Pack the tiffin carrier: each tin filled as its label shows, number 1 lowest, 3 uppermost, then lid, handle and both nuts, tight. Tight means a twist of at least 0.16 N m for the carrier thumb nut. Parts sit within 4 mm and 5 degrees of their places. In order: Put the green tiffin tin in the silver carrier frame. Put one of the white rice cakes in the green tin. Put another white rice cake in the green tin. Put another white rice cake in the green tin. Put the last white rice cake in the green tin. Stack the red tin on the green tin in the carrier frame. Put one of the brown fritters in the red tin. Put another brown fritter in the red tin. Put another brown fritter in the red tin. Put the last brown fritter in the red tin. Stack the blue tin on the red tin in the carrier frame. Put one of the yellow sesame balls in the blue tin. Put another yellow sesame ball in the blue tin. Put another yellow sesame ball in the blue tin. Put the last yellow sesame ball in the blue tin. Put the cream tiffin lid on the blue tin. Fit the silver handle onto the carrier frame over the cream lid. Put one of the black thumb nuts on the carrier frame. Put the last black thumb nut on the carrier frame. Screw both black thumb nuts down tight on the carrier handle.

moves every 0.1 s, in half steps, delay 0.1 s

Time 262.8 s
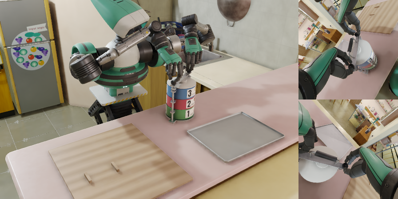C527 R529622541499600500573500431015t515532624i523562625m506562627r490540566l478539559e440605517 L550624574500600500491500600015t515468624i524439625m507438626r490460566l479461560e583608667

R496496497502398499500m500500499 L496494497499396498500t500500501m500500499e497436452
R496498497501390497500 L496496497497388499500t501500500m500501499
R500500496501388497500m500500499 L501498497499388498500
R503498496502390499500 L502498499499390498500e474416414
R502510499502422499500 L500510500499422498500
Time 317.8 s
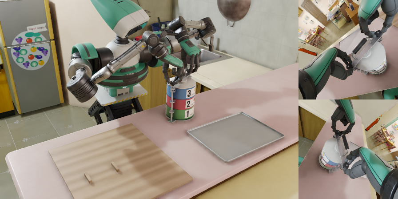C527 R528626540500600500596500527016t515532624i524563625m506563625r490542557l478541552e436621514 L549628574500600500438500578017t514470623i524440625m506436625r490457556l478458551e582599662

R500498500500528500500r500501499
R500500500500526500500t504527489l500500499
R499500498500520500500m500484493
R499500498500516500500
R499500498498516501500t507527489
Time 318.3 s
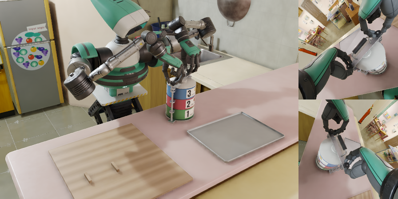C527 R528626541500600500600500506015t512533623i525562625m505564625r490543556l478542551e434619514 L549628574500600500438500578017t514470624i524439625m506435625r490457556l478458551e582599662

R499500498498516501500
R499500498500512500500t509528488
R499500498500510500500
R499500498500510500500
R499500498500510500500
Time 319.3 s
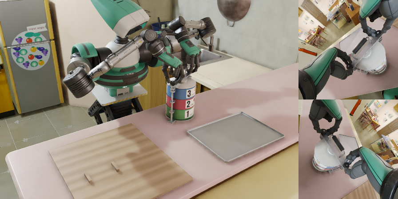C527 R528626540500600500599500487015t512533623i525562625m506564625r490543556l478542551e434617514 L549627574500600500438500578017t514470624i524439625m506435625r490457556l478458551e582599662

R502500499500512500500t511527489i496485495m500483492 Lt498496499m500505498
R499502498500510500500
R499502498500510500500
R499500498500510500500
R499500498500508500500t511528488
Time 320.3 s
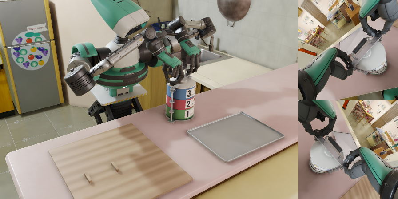C527 R528626540500600500596500472016t513532623i524562625m507564625r490543556l478542551e435615514 L549628574500600500438500578018t515470624i524439625m506435625r490457556l478458551e582599662

hold
hold
Lt499496499
hold
hold
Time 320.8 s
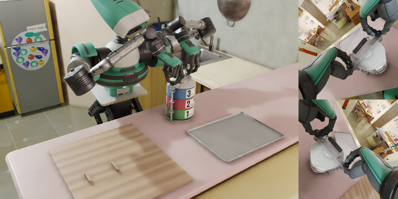C527 R528626540500600500596500472016t515532624i523563625m507563625r490543556l478542551e435615514 L549628574500600500438500578018t515470624i524439625m506435625r490457556l478458551e582599662

Rt506517494i499491497m499491496 Lt499498499i500501500m500503499
Rt501502500i500499500m500499500 Lt499500500i500501500m500501500
Rt500499500i500501500m500501500 Lt500501500i500499500m500499500
Rt500499500i499502500m500502500 Lt500502500i500498500m500498500
Rt501499500i499502500m500502500 Lt500502500i500497500m500498500
Rt501498500i499502500m500502500 Lt500503500i500497500m500497500
R500500500t501495500i500505500m500504500r500499502l500499501 Li500497500
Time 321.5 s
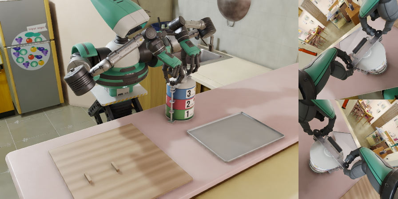C527 R528626540500600500596500472022t514529624i523566626m507566625r490543556l478542551e435615514 L549628574500600500438500578023t515472624i524436625m506433625r490457556l478458551e582599662

Rt501495500m500503500r500498506l501498505 Li500496500m500499500r500501502l500501501
Rt500497500i500502500r500499504l500499504 Lt500501500r500503503l501503503
Rr500497504l500499503 Lt500501500i500497500r500501505l500501504
R500500500502486499500i500499500r500498504l500500502 L500498500500488500500r500501503l500501503
R500500500502458499500 L500498500500462500500r500500502l500499504
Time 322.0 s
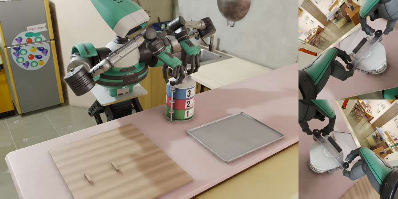C527 R528626540500600500597500475030t515524624i523569626m507569625r490540562l478540555e435616514 L549628574500600500435500576028t515474624i524432625m506431625r490459560l478460555e582598661

R497500499500436500500l501500502 L500498500500440500500r500499504l501501505
R497500499500426500500r500500502 L499500498499434498500r500500504l501501504
R500498500502440499500m499500500r500501502l500500502 L499500498499446498500
R503498501502468499500l500500502 L502500499500472500500
L504498500r500501501
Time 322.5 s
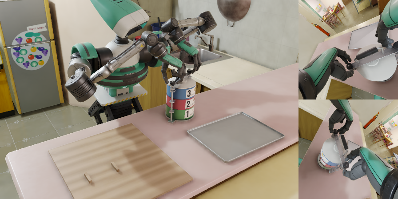C527 R528626540500600500597500526030t515524624i523569626m506569625r490540566l478540558e436622514 L549628573500600500408500539028t515474624i524431625m506431625r490459564l479461559e580588650

L504498503
Lr500501501
Lr500500501
Rl501499501
hold
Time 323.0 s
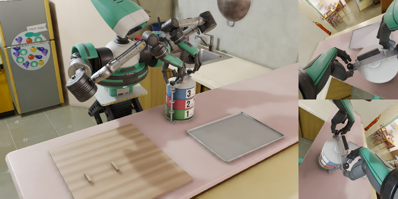C527 R528626540500600500596500526030t515524624i523569626m506569625r490540566l478540559e436622514 L550627574500600500408500539028t515474624i524431625m506431625r490460566l479461559e580589650

hold
R498500501t500504500i500495500m500495500
R497500499
Ri500494500m500495500
Rt500503501m500494500
Rt500503500i500499499m500499499
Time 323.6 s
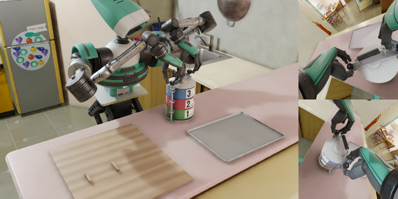C527 R528626540500600500596500526022t515528624i524565626m506565626r490540566l479539560e436622514 L550627574500600500408500539028t515474624i524431625m506431625r490460566l479461559e580589650

Rt500504500m500500499
R497500499t500502499i500497499m500497499 Lt500499500i500502500m500502500
Rt501506498i499494499m500494498r500500498l500501498 L497500499t500497500i500504500m500504500
Rt501507498i499492499m500492498r500500497l501500497 Lm500504500
Lt500497500i500504500m500504500
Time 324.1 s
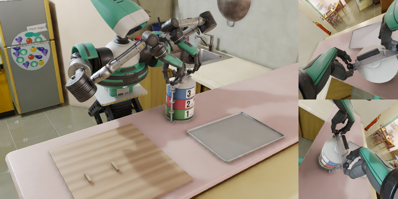C527 R528626540500600500596500526019t515530624i524564625m506564626r490540565l479539559e436622514 L550628574500600500408500539024t515473624i524434625m506434625r490460566l479461559e580589650

Rt501507498r500500497l501500497 Lt500497500i500504500m500504500
Rt501508498m500494498r500500497 Lt500502500i500504500m500502500
Rl500500498 Li500504500m500499500
Rr500500497l500500498 L497498499500512500500
L497500499500526500500t501488498i499504499m500506498r500500499l500500499e503512523
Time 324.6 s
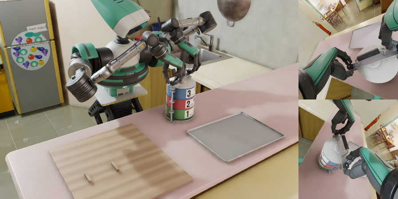C527 R528626540500600500596500526018t515530624i524563626m506563626r490540561l479539555e436622514 L550628574500600500408500540022t515474624i524439625m506435625r490460566l479461559e580589650

Rr500501497l500501498 L498500501500528500500t502477493i498509496m499512495r500500497l500500498
L498498501500524500500t503469488i497513494m499516493l501500497
L500498500500520500500t501479493i498510496m499511495r500500497
Rr500501498l500501498 L500498500500516500500t500478492i498511496m500512495r500500497l501499497
L500498500500514500500t499481494i499509497m500510496
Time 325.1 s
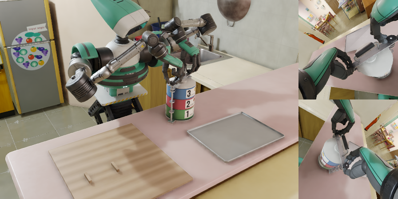C527 R528626540500600500596500526018t515530624i524563626m506563626r490541558l479540553e436622514 L550628573500600500420500560015t517469624i523440624m505438625r490460562l479461556e581593655

L500498500500514500500t498478492i498510497m500511496r500500497l500500498
Rr499501499l500501499 L498498501500512500500t498475491i498512496m500513495r500500497l500500498
L498498501500510500500t498472489i497513495m500514494l500500498
L500500500500510500500r500499497l500499498
L500500500500510500500t497473489
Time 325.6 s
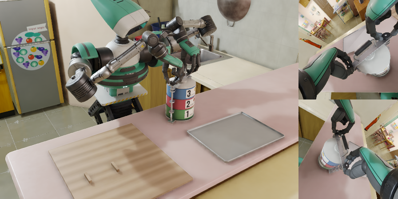C527 R528626540500600500596500526018t515530624i524563626m506563626r490542556l478542551e436622514 L550628574500600500427500568015t519469624i523440625m505438625r490460558l479460553e582595658

L498500501500510500500t496473489l500499499
L498500501500510500500i499514495r499499499l500499499
L500500500500510500500
L500500500500510500500t495473489r499499499l500499499
L498500501500510500500
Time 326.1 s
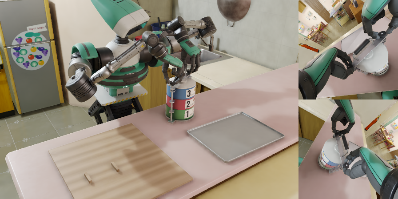C527 R528626540500600500596500526018t515530624i524563626m506563626r490542556l478542551e436622514 L550628573500600500433500574014t519469624i524441625m505438625r490458556l478459551e582598660

L498500501500510500500
L500500500500510500500t494473488i497512495r500499500
L500500500500510500500
L500500500500510500500
L500500500500510500500t493473489
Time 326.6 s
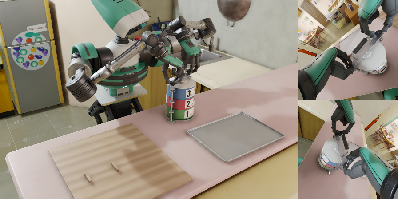C527 R528626540500600500596500526018t515530624i524563626m506563626r490542556l478542551e436622514 L550628573500600500440500580014t519469624i524440625m505438625r490457556l478458551e583600662

L500500500500508500500
L500500500500506500500t492473489
hold
hold
L500500500500502500500
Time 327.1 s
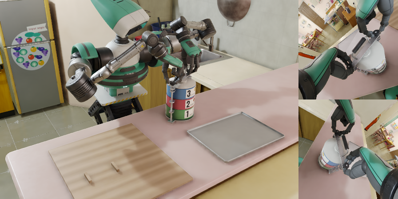C527 R528626540500600500596500526018t515530624i524563626m506563626r490542556l478542551e436622514 L550628573500600500443500582015t517469624i524441625m505438625r490457556l478458551e583601662

Lt492472488
hold
hold
hold
L501500502500496500500t491479491i499508497m501511495
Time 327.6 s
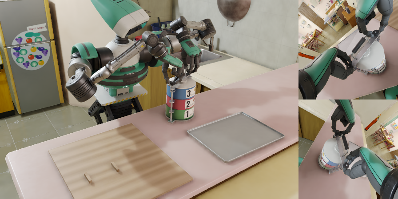C527 R528626540500600500596500526018t515530624i524563626m506563626r490542556l478542551e436622514 L550628573500600500444500583015t516469624i524441625m505438625r490457556l478458551e583601662

L501498502500490500500t492483494i499505498m501509496
Lt493486495i499504499m501508497
Lt495488496i499504499m500507497
L500500500500500500500t496489497i499503499
Lt497490497m500506498
Lt497491498i500503499
Rt502511497i499493497m500493497r500501500l501500501 Lt498492497m500505498
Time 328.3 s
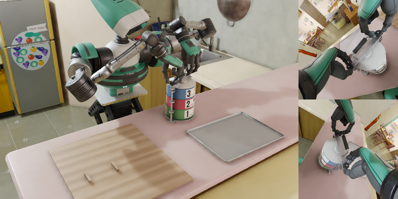C527 R528626540500600500596500526018t515530624i524563625m507563626r490542556l478542551e436622514 L550628574500600500439500580018t513471624i524439625m506437625r490457556l478458551e583600661

Rt503520494i498488496m499489496r500500501 Lt498492498
R499498498500502500500t504529489i497483494m499484493 Li499502500
R497498499500514500500t504529488
R498498501500526500500t504529488i497483494r500501499e487486498 Lt498492498
R500500500500528500500
R499500498498526501500l500500499
R499498498498520501500 Lt498493498
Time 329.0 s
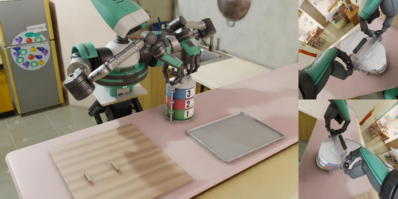C527 R528626540500600500600500510016t513531624i525562625m506562625r490543556l478542551e434620514 L550627574500600500439500580018t514471624i524439625m506436625r490457556l478458551e583600661

R499498498500516500500
R499500498500516500500
R499500498500516500500t509529488m499484493
R499500498500512500500
R499500498498510501500
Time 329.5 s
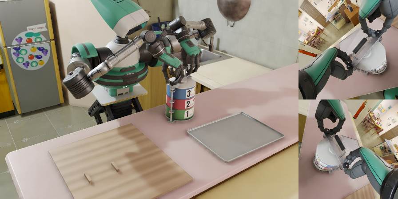C527 R528626540500600500600500495016t512531624i525562625m506562626r490543556l478542551e434618514 L550627574500600500440500580018t514471624i524439626m506436625r490457556l478458551e583600661

R499500498498510501500
R499500498500510500500t509529488
R499500498500510500500
R499500498500510500500 Lt499493499m500505499
R499500498500510500500
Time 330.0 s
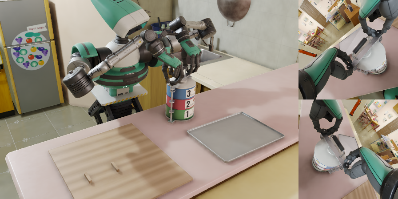C527 R528626541500600500599500487015t512532624i525561625m506562626r490543556l478542551e434617514 L550628574500600500440500580018t514471624i524439626m506436625r490457556l478458551e583600661

R498500496498510501500t511529488
R500500496499510503500
R501500497501512502500
R499500498500512500500
R498500496500510500500t513529487i496484493
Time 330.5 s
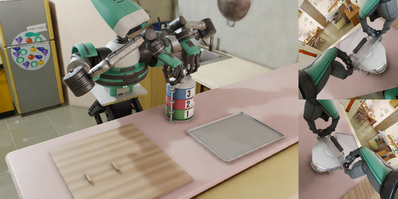C527 R528626541500600500597500477015t512532624i525561625m506562626r490543556l478542551e434616514 L550627574500600500440500580018t514470624i524439626m506436626r490457556l478458551e583600661

R498500496500510500500
R498500496500510500500
R498498496498508501500 Lt500493498m500505498
R498498496498508501500
Rt514529487m499483492
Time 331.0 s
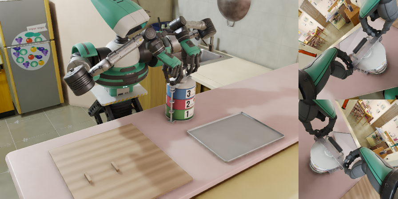C527 R528626541500600500596500471015t512532624i525561625m506562626r490543556l478542551e435615514 L550627574500600500440500580018t515470624i524439626m506436626r490457556l478458551e583600661

hold
hold
hold
hold
Ri495482493m501485493
hold
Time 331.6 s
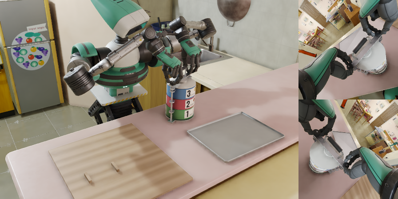C527 R527626540500600500595500470014t514532624i525561625m504561625r490543556l478542551e435615514 L550627574500600500440500580018t515471624i524439626m506437626r490457556l478458551e583600661

hold
Rt507515495i498490497m501493497 Lt499496499i500501499m500502499
Rt500501500i501499500m499500500 Lt500499500i500501500m500500501
Rt500499500i501500500m499501500 Lt500501500i500499500m500499500
Rt500499500i501501500m499501500 Lt500502500i500498500m500498500
R500500500t501499499i500502499m500502499 Lt500502500i500497500m500498499
Rt501498500i500502500m500503500 Lt500503500i500497500m500497500
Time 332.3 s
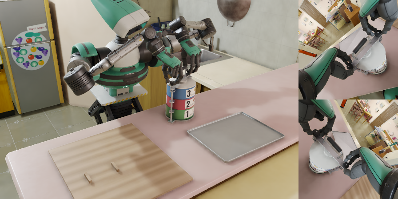C527 R527626540500600500595500470019t513529624i525564626m504563626r490543556l478542551e435615514 L550627574500600500440500580021t515472624i524438626m506435626r490457556l478458551e583600661

R500500500t501495500i499505499m501506500r500498503l500499503 Lt500503500i500494500m500496500r500500503l500501503
Ri499505500r500497504 Lt500502500m500497500r500501504
Ri499503500m502503500r500498506l501498506 Lr500502507l501502506
Rt501499501r500500504l500499504 Ll500501503
R500500500501482502500r500500503l500500503 L500498500500484500500r500500504l500500503
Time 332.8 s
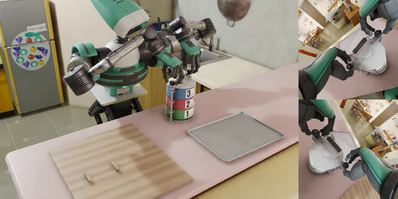C527 R528626540500600499595500469029t514525624i524569625m505569626r490540560l478541554e435615514 L550628573500600500440500580029t515475624i524431625m506431626r490459560l478459554e583600661

R500500500501452502500r500500502l500500502 L500498500500458500500r500500502l500500502e492462472
R500498500502432499500r500500502 L499498498500438500500r500500502
R497500499502426499500r500500502e499526498 L499498498499432498500
R497498499502442499500r500500502l501500501 L500498500499446498500l501500501
R500498500502470499500 L501500502500474500500r500501501
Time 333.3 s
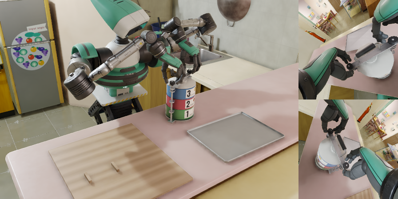C527 R527626540499600500598501518029t515524625i524569625m506569626r490541564l478540558e435620514 L550627573500600500411500546030t515475624i524431625m506431625r490459565l478460558e580589651

hold
R502500504r500500501l500499501 L501500502l500501501
hold
hold
hold
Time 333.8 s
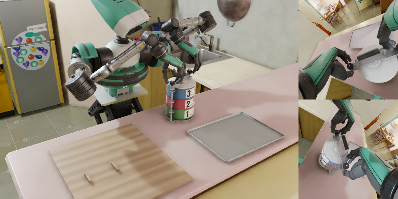C527 R528626540500600500597500526029t515524625i524569625m506569626r490540566l478539559e435621514 L550628574500600500408500540030t515475624i524431625m506431625r490460566l478461559e580588650

hold
hold
Rt500506500i499494500m500495500
R497500499
Rt500506500i500494500m500495500
Rt500505500i500499500
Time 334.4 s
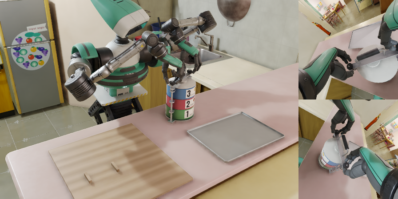C527 R527626540500600500597500525021t515529625i524565626m506565626r490540566l478539559e435621514 L550628573500600500408500540030t515475624i524431625m506431625r490460566l478461559e580588650

Rm500499500
Rt500505499i499496499m500497499r500500499
Rt500508497i499494498m500495498r500500497l501501498 Lt500497500i500503500m500503500
Rt500506498 Lt500495500i500505500m500505500
Rm500496498r500500497l501500497 L499500498t500495500i500505500m500505500
Ri499496499r500500497l500500498 Lt500495500i500505500m500505500
Rt501506498l500500498 Lt501500500i500505500m500503500
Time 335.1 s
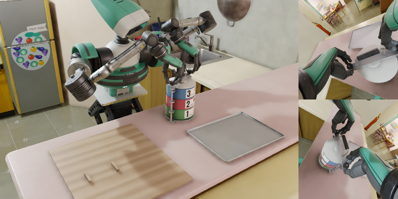C527 R527626540500600500597500525018t515531625i524564625m506564625r490540563l479540557e435621514 L550628573500600500408500540022t515472625i524435625m506435626r490460566l478461559e580588650

Rr500500497l500500498 Lt501501500i500505500m500500499
Rl500501498 Li500506500m500500499
Rt501507498r500501498l500501498 L498500501500512500500t501491498i499503499m500505498
Ri500495499m500496499r500501498l500501498 L498498501500526500500t502480495i498508497m500510497r500499498l501499498
Rl500501498 L498498501500528500500t502474491i497511495m500513495r500500497
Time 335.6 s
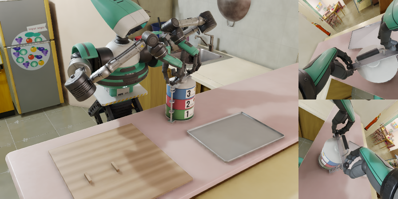C527 R527627540500600500597500526018t515531624i524564625m506564625r490541559l478540554e435621514 L550628573500600500411500546018t515471624i524439626m506436625r490460566l478461559e580590652

Rt501508498r500501498 L500500500500524500500t501478492l501499497
L499500498500520500500r500500497
Rm500495498l500500499 L497498499500516500500r500500497l500500498
Rr500501499 L498498501500514500500r500500497l500500498
L500498500500514500500t499477492i499511496m499512495r500500497l500500498
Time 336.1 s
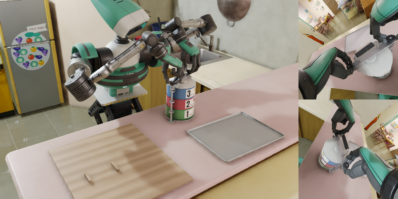C527 R527626540500600500597500525018t515531624i524564626m506564626r490542557l478541552e435621514 L550628573500600500421500561016t517469624i523440625m506437625r490460562l479460556e582594656

Rr499501499l500501499 L500498500500512500500t499474490i498513495m499514494l500499498
L497500499500510500500t499471489i498514495m499515494r500499497l500499498
L499500498500510500500t499470487m500515493l500499498
L500498500500510500500t498470488r500499498l500499498
L500498500500510500500t498470487r500499498l500499498
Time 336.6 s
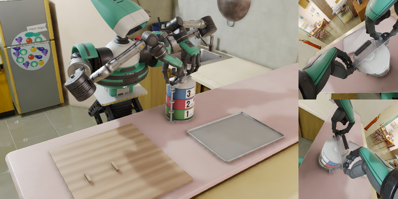C527 R527626540500600500597500525018t515531624i524564626m506564625r489543556l478542551e435621514 L550628573500600500429500570014t518469624i524441625m506438625r490459558l478459552e582597658

L498500501500510500500
L498500501500510500500
L498498501500510500500t496471488r499498499
L498500501500510500500
L498500501500510500500
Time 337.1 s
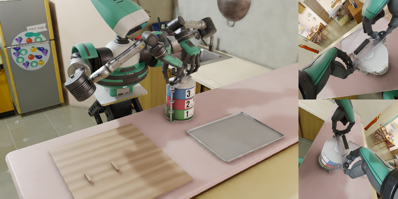C527 R527626540500600500597500525018t516531624i524564626m506564625r489543556l478542551e435621514 L550627573500600500434500575014t519468624i524441625m506438625r490458556l478458551e583599660

L500500500500510500500
L500500500500510500500t494471488
L498500501500510500500
L498500501501508502500
L500500500501508502500t493471488
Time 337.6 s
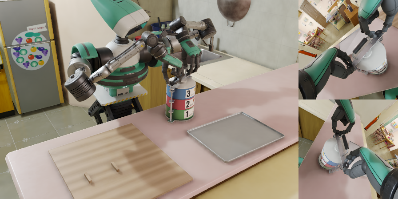C527 R527626540500600500597500525018t516531624i524564626m506563625r489543556l478542551e435621514 L550628573501600500441500580014t519468624i524441625m506438625r490457556l478458551e583601661

L500500500500508500500
hold
Lt492471487i498513495
R500498500 L498500501500502500500
hold
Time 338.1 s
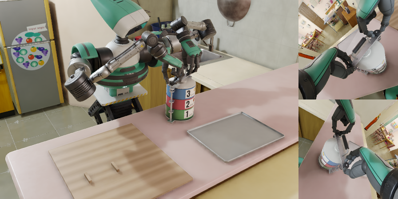C527 R527626540500600500597500525018t516531624i524564626m506563625r489543556l478542551e435621514 L550628573500600500444500583014t519468624i525441625m506438625r490457556l478458551e583602662

Lt491471488i497511496m499516493
hold
hold
L500500500500496500500t490478490i498508497m500513494
L500500500500490500500t491482493i499506498m500511495e495486496
Lt492485495i500504499m500510496
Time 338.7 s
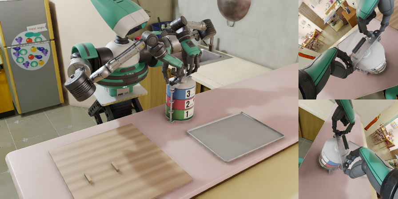C527 R527626540500600500597500525018t516531624i524564626m506563625r489543556l478542551e435621514 L550627573500600500443500582014t517468624i524441625m506437625r490457556l478458551e583601662

Lt493487496m500509497
Lt494489496i499504499m500509497
Lt494490497i499503499m500508497
Rt501512497i498493498l501499501 Lt495491497
Rt502521493i498488496m499491496r500500501 Lm500507497
R500498500500502500500t503530487i497484494m499486494 Lt495491497
R500498500499514498500 Li499502499
R500498500499526498500t503530487i497484494r500500499 Lt495492497
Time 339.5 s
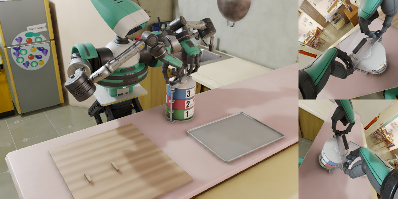C527 R527626540500600500597500524016t515532624i524563625m506563625r490543557l478541552e435621514 L550628573500600500440500580016t516469624i524440625m506436625r490457556l478458551e583600662

R500498500498528501500t504529488l500501499
R500498500498526501500 Lt495492498
R500498500500520500500
R499498498500516500500
R499498498500516500500t509529488m500485494
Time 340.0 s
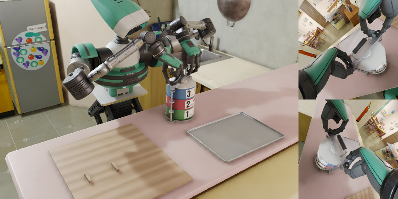C527 R527626540500600500600500502015t512533624i524563625m506563625r490543556l478542551e434619514 L550628573500600500440500580016t516469624i524440625m506436625r490457556l478458551e583600662

R499498498500514500500
R499498498500512500500
R500498500498512501500
R500498500498510501500t511529487i497484494m499485493
R500498500500510500500
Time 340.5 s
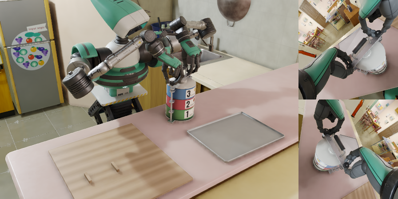C527 R527626540500600500600500490015t511532624i525563625m506563625r490543556l478542551e434618514 L550628573500600500440500580016t516469624i524440625m506436625r490457556l478458551e583600662

R500498500500510500500
R500498500500510500500
R500498500501510502500t513529488i496483494
R500498500501510502500
R500498500498510501500
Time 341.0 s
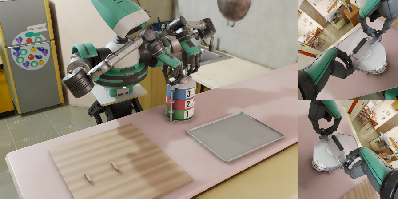C527 R527626540500600500598500483015t512532624i525562625m506563625r490543556l478542551e434617514 L550628573500600500440500580016t516469624i524440625m506436625r490457556l478458551e583600662

R500498500498512501500
R500500500500512500500
R499500498500510500500e498490501
R499498498500508500500t511531487
R499498498500508500500
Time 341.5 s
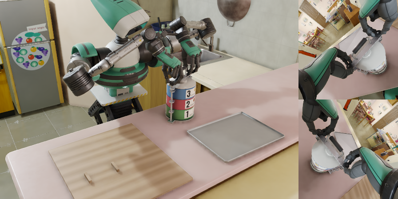C527 R527626540500600500597500474015t514532624i525561625m506563625r490543556l478542551e434615514 L550627573500600500440500580016t517469624i524439625m506436625r490457556l478458551e583600662

R499500498500510500500
R499500498498508501500
R499498498498506501500t512531487
hold
hold
